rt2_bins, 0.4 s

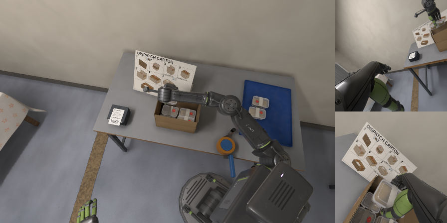R 658 -194 1053, 0 1 -100, 45 -89 0, 68, tips 15 4 124, 21 87 126, 4 88 125, -12 89 122, -28 84 110. L 466 443 1123, 38 -18 -91, -82 38 -42, 96, tips 15 13 123, 21 -105 124, 4 -106 125, -13 -107 122, -28 -104 102. Base. Camera 292 207 1977, 29 -32 -90, -74 -67 0

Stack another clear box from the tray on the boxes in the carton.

0 129 128 52 128 128 128 114 128 128 128 128 128 128 128 128 128 128 128 128 128 128 128 128 128 128 128 128 128 0 128 128 128 128 128 128 128 128 128 128 128 128 128 128 128 128 128 128
